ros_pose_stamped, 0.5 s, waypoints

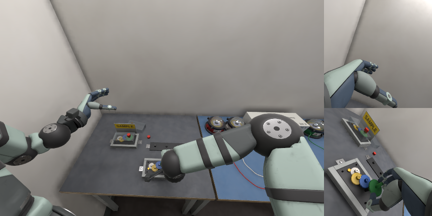R 379 83 64, -1 1 -100, 93 37 0, 21, tips 13 16 91, 14 61 91, 5 37 56, -8 35 50. L 445 332 336, 75 -62 -22, -66 -70 -26, 81, tips 13 10 103, 18 -89 104, 3 -89 105, -11 -90 102. Base. Camera 134 26 629, 72 21 -66, 28 -96 0
right_pose: {position: {x: 0.3785, y: 0.0835, z: 0.0638}, orientation: {x: -0.563, y: -0.826, z: -0.003, w: 0.005}}
right_gripper: {position: 0.0205}
right_thumb: {thumb_x: 0.0131, thumb_y: 0.0160, thumb_z: 0.0907}
right_index: {index_x: 0.0142, index_y: 0.0612, index_z: 0.0915}
right_middle: {middle_x: 0.0054, middle_y: 0.0370, middle_z: 0.0560}
right_ring: {ring_x: -0.0082, ring_y: 0.0349, ring_z: 0.0500}
left_pose: {position: {x: 0.4453, y: 0.3321, z: 0.3363}, orientation: {x: 0.693, y: -0.362, z: 0.610, w: 0.129}}
left_gripper: {position: 0.0806}
left_thumb: {thumb_x: 0.0126, thumb_y: 0.0103, thumb_z: 0.1033}
left_index: {index_x: 0.0178, index_y: -0.0890, index_z: 0.1043}
left_middle: {middle_x: 0.0033, middle_y: -0.0895, middle_z: 0.1053}
left_ring: {ring_x: -0.0106, ring_y: -0.0901, ring_z: 0.1021}
base: {forward: 0.0000, left: 0.0000, turn_left: 0.000}

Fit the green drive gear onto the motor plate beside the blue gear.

right_pose: {position: {x: 0.3776, y: 0.0837, z: 0.0580}, orientation: {x: -0.563, y: -0.825, z: -0.045, w: 0.015}}
right_gripper: {position: 0.0168}
right_thumb: {thumb_x: 0.0130, thumb_y: 0.0178, thumb_z: 0.0901}
right_index: {index_x: 0.0147, index_y: 0.0573, index_z: 0.0904}
right_middle: {middle_x: 0.0054, middle_y: 0.0370, middle_z: 0.0559}
right_ring: {ring_x: -0.0082, ring_y: 0.0349, ring_z: 0.0499}
left_pose: {position: {x: 0.4451, y: 0.3321, z: 0.3362}, orientation: {x: 0.692, y: -0.362, z: 0.611, w: 0.129}}
base: {forward: 0.0001, left: 0.0000, turn_left: 0.000}
